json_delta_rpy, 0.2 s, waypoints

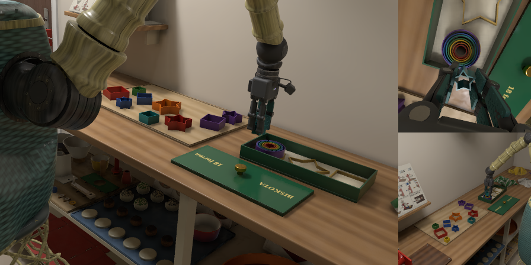R 604 -487 104, 0 1 -100, -99 13 0, 31. Base. Camera -545 -835 533, 84 40 -37, 46 -88 9

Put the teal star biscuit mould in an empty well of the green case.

{"arm": {"position": {"x": -3.1, "y": -57.7, "z": -3.5}, "rotation": {"roll": -0.4, "pitch": 0.2, "yaw": -0.5}, "grip": 0.22}, "base": {"forward": 0.2, "left": 0.0, "turn_left": 0.0}}
